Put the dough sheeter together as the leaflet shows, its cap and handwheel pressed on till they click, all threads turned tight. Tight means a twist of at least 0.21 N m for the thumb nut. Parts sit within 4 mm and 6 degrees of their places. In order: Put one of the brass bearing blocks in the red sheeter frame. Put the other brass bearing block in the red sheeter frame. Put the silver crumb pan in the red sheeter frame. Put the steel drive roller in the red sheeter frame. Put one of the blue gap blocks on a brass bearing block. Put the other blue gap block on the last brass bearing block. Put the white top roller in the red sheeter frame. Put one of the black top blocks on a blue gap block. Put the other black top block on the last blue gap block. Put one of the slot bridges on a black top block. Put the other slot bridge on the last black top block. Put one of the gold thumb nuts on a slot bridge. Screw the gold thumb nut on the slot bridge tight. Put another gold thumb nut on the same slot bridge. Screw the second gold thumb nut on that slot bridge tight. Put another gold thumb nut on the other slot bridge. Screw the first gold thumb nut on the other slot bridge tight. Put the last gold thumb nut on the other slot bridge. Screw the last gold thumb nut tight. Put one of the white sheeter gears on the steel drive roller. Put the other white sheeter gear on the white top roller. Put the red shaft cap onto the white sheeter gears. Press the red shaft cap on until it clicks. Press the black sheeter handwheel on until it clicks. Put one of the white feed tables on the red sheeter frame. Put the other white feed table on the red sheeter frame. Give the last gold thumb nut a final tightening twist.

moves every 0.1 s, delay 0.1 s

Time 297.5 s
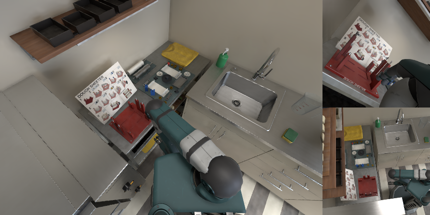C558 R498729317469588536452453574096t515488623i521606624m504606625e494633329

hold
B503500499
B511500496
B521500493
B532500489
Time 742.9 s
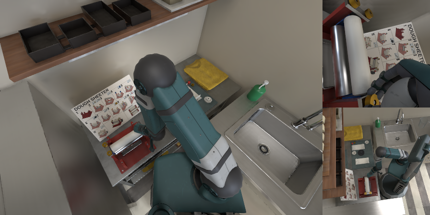C558 R473699332511594533405500533018t515531624i524561625m506565625e496560308

R499499501496506502500
R499499502492511504500t503529488i497487495m499485494
R500499503490513505500t504532486m499484493
R500499503491514505500t505535484i497486494m499483492
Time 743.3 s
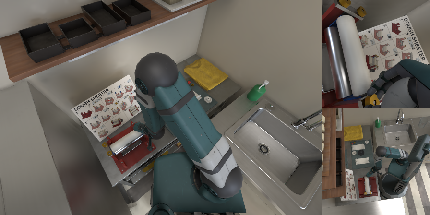C558 R473699332511596524410500543017t515531624i524560625m506565625e497559308

R500499503491514505500t505536483i497484494m499482492
R500499503491514505500
R501499503492514506500
R501499503493514506500
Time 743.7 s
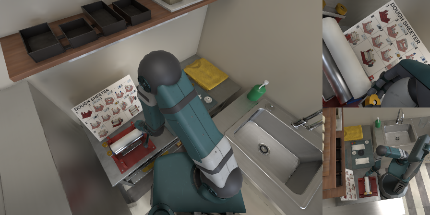C558 R473698333507599509420500560017t514531624i523560625m506565625e499558308

R502500504493514507500
R503500504493514507500
R503500503494514507500
R503500503494514507500
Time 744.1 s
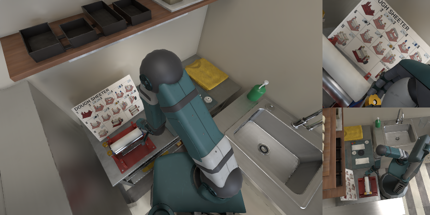C558 R473698333498600499434500575017t513531624i523559625m506565625e500558310

R503500503494515508500
R504500503495514508500
R504500503497509505500
hold
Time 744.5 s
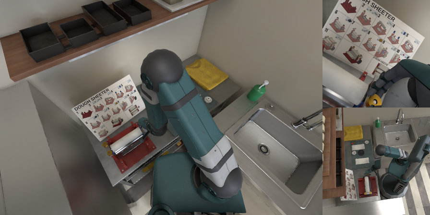C558 R473698333487599493449499586017t511531624i523559625m506566625e501559311

hold
R501500501500500500500t510536483m499480492
hold
hold
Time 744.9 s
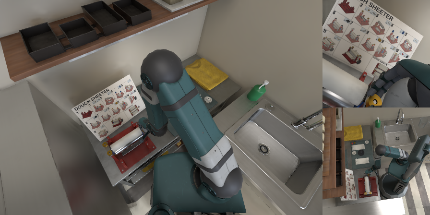C558 R473698333486599493450499586017t511531624i523559625m506566625e500559311

hold
R501500501500500500500
Rt511536483
R501500501
hold
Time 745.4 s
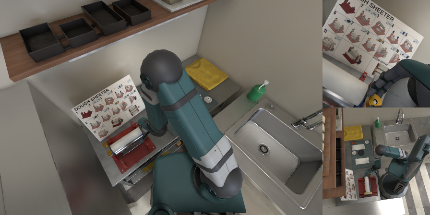C558 R472698333486599493449499586017t512531624i523559625m506566625e500559311

R500500500500500500500
Rt511537482
R501500501
Rt500529485m499480491
hold
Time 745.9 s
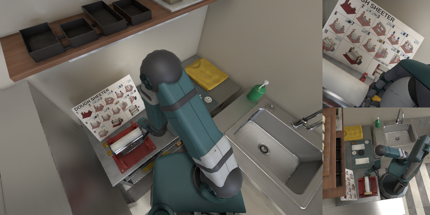C558 R472698333486599494449498586010t522536623i522556624m506565624e500559311

Rt499517494i499493497m500489496
Rt500502500i500499500m501499500
Rt500498500i500502500m501502500
Rt500497499i500504500m500504500
Rt499492500i500510500m500507500
Rt495490500i500512500m500508500
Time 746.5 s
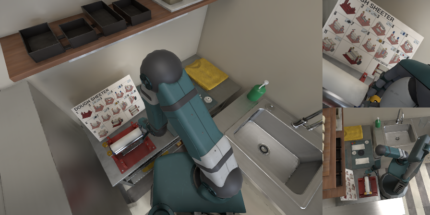C558 R472698333486599494449499586016t522533623i522559625m506568625e500559311

Rt495492501i501511500m500503500
Rt495496501i501504501m500497501
R500500500500498498500i501500501
R501500501503491493500
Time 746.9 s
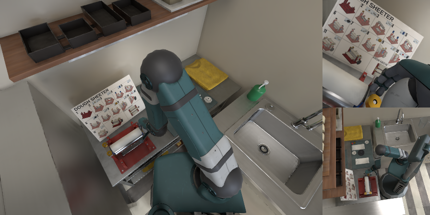C558 R472698333486599493449499586034t517523624i523572625m506573625e500559311

R500500501507483490500
R499500499509479489500
R499500497510479489500
R499500497511479490500
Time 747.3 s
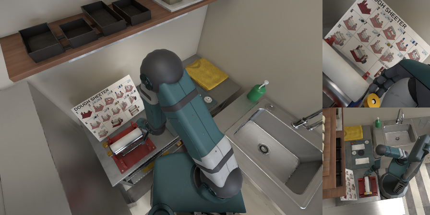C558 R473699333500600501432499573032t516523624i524570626m506570626e500558309

R499500497512479491500
R499500496513479492500
R500501496511483494500t500505500i500494500m500494500
R500500498506491497500
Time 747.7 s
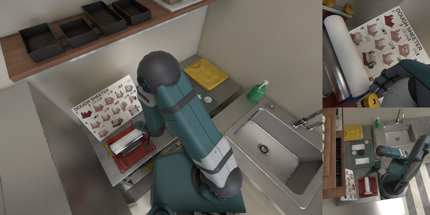C558 R473698333510597521412499548032t516523624i524570626m506570626e498558308

Ri500494500m500494500
R500500500t499504500i500494500m500499499
Rt499499500i500494500
Rt500504499i500497499m500496498
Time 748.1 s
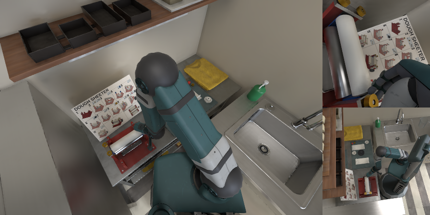C558 R473698333511596527409499541022t516527624i524563626m506565626e497559308

Rt501517495i499492497m500490497
Rt503527491i498488495m500486495
Rt502526490i498487495m500486494
Rt502528490i497486495m499485494
R500500500498502501500t502530487i497485494m499483492
R500499501494508503500t503534485i496483493m499481492
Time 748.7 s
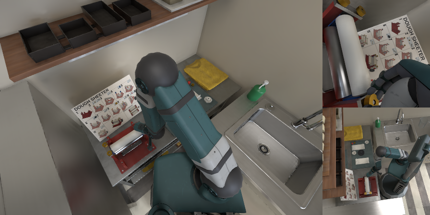C558 R473699333511596526409499541018t516530624i524561625m507564625e497559308

R501499502492512504500t503533485
R501499502491513505500t502526490i498487495m499485494
R501499502492514505500t503528489i498486495m498483493
R501500503492514506500t505532486i498485494m498481492
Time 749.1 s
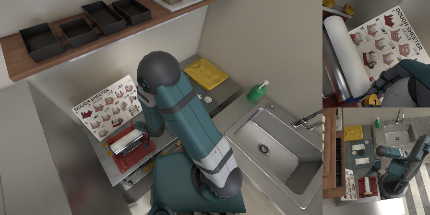C558 R473698333509598515416500554017t514530624i524560625m507564625e499558308

R502500503492514506500t507535483i497484493m498480490
R502499503493514506500m498480491
R502500503493514507500i496485494
R503500503494515507500t510535483i496486494
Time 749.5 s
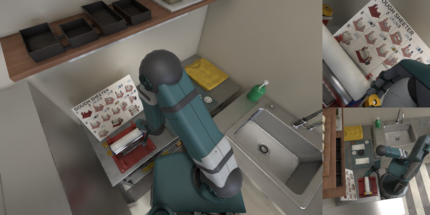C558 R473698333502600502429500570016t512530624i525558624m507564625e500558309

R503499503494514507500
R504500503494514508500
R505500504495515508500
R505500503495515509500t513535484m500478490
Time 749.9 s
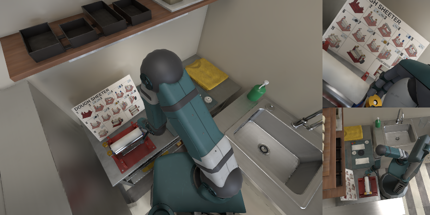C558 R473698333491599494444500583016t510531623i523558624m505565625e500559310

R505500503496512507500
R504500503497507504500
hold
Rt515536483
